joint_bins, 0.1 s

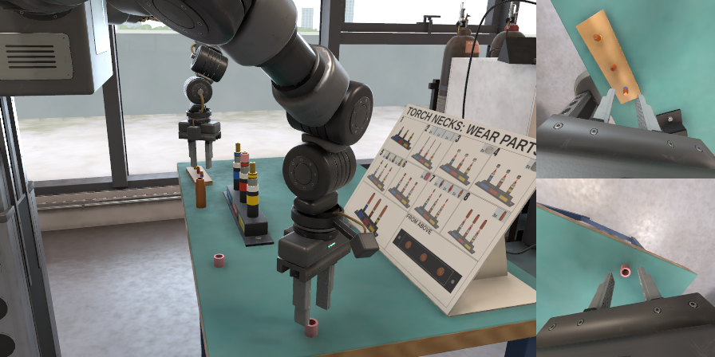R joints 87 60 -123 100 -54 -7 2, 432 -464 46, 0 0 -100, -81 -58 0, 42. L joints 85 37 -125 129 -60 -27 -126, 343 260 60, 1 0 -100, 85 -53 1, 36. Torso joints 832. Base. Camera 240 -972 414, 23 92 -31, 97 -24 1

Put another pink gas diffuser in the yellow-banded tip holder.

128 128 128 128 128 128 128 97 128 128 128 128 128 128 128 84 128 128 128 128
